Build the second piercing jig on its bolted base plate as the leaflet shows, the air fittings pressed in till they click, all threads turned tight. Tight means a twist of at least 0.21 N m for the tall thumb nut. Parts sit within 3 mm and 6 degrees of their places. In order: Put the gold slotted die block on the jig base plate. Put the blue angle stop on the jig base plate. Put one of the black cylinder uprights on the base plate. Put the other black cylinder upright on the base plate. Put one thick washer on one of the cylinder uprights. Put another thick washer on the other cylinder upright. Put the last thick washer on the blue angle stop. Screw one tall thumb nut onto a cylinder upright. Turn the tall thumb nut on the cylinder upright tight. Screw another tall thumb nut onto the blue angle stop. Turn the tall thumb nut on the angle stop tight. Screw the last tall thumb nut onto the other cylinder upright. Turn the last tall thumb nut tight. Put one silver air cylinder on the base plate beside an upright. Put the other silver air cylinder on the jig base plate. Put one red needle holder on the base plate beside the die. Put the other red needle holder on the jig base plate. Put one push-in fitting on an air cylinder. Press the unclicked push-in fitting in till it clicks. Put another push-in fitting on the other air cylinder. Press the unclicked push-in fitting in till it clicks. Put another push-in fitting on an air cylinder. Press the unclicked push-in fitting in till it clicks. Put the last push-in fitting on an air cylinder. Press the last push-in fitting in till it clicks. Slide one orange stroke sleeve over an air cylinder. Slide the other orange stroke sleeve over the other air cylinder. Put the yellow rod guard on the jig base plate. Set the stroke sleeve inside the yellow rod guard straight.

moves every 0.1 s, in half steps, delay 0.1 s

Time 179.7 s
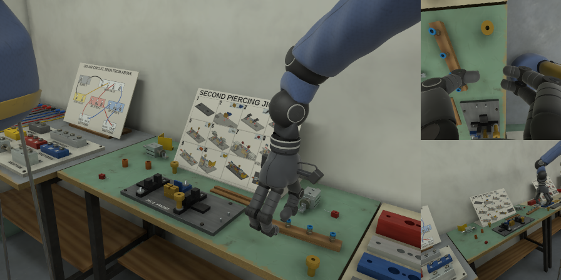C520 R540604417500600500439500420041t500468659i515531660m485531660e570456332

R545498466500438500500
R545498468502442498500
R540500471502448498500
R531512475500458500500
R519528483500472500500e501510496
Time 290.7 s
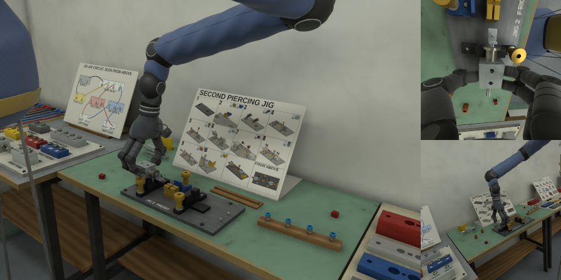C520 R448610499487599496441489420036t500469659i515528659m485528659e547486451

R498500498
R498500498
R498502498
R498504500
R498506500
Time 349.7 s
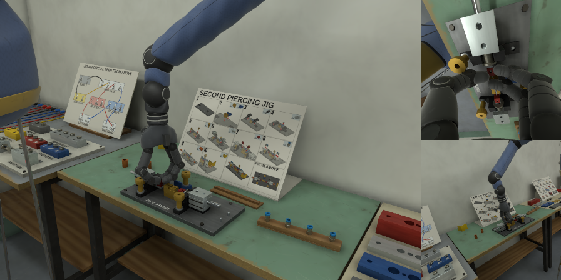C520 R464614487505599490578503562002t500485659i515514661m485505659e539461466

Rt500496500i500504500m500504500
Rt500495500i500505500m500505500
Rt500492500i500505500m500512501
Rt500492501
Rt500492501m500508501
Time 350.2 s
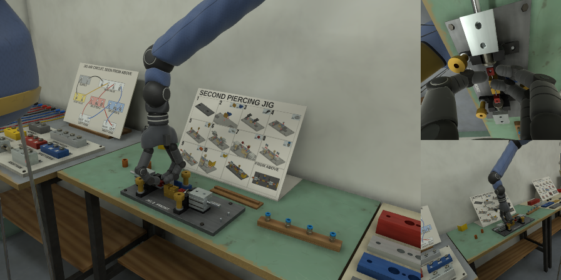C520 R464614487505599490578503562012t500481658i515519661m485512659e540461466

Ri500500499
hold
Rt500494501
R492494499
R493474497t500494502
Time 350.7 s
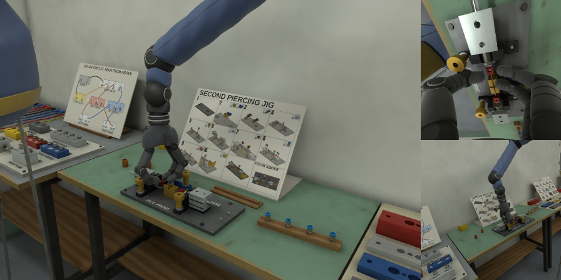C520 R465614487504599490578503562020t500477657i515520660m485520660e540461466

R499456496500504498500
R528454483502518498500t500501501
R558466464502532500500t500505500
R585482451502544502500t500506499
R598494443502552500500e582494375
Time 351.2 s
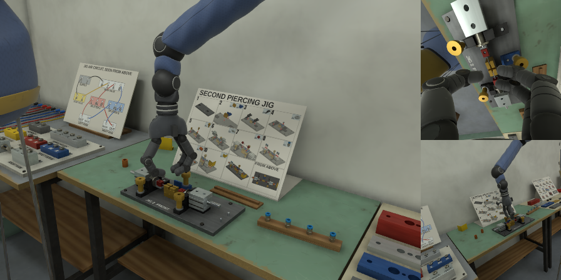C520 R473605482502600490588502548022t500476659i515520660m485520660e548456456

R602498442502554500500e573492369
R598498443502552500500e568494362
R600496443504554499500
R603498440505556497500
R605500438502556498500
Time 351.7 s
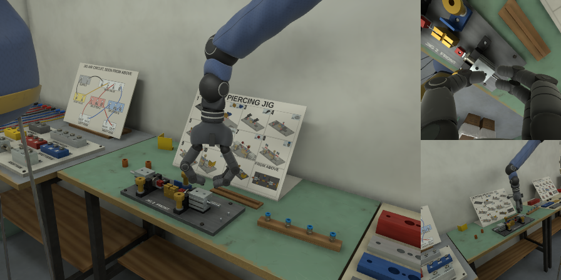C520 R503605466497600494600502497019t500478658i515520660m485520660e568454418

R605498440502556498500
R605498440503556496500e520502359
R605498440503556496500e511500368
R605498440501556496500
R605498440501556496500
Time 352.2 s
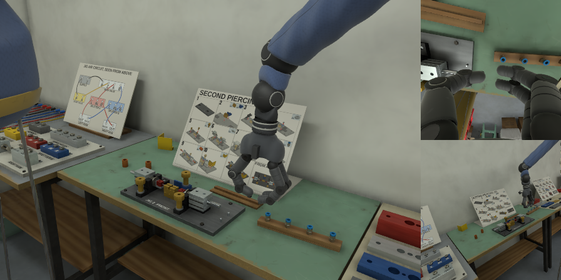C520 R533605449496600498583502445019t500478658i515520660m485520660e576455377

R605498440501556496500
R605498440501556496500
R594498444501552496500
R582498452501546494500
R564506463499534494500
